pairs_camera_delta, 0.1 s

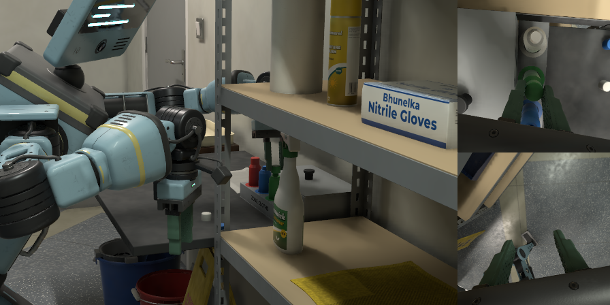R -86 159 1286, 0 98 22, -25 21 -95, 55. L 121 35 1859, 4 100 0, -98 3 -18, 24. Base. Camera 576, 1 -98 -22

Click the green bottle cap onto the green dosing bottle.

R: position x=+0 y=+0 z=+0 | L: position x=+0 y=+3 z=+1 grip=-24 | base forward=+0 left=+0 turn_left=+0.0
